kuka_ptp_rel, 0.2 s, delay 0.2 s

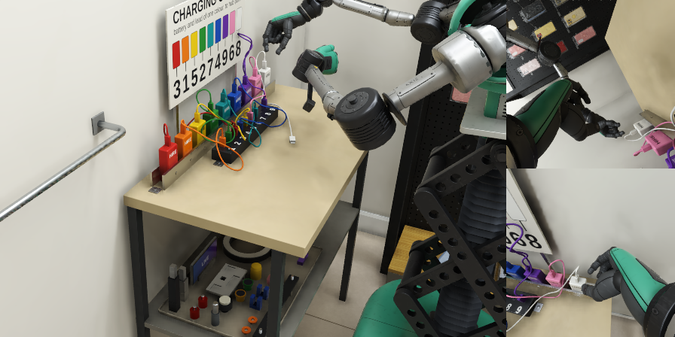R joints 49 32 -21 59 66 -58 11, 670 -278 144, 5 57 -82, 99 -11 -1, 13, tips 15 27 125, 15 67 125, 6 43 74, -10 40 66, -21 39 60. L joints 51 29 -67 92 -64 32 31, 493 -121 176, 67 -70 -26, 73 68 5, 11, tips 17 -29 106, 17 -65 108, 7 -44 74, -10 -40 66, -21 -39 59. Torso joints 309. Base. Camera 28 1398 744, 33 -80 -50, -92 -40 4

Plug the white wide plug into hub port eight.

R: PTP_REL {A1 -0.66, A2 1.29, A3 0.65, A4 2.33, A5 0.28, A6 -1.16, A7 1.17}
R: GRIP(13.1)
L: GRIP(10.4)
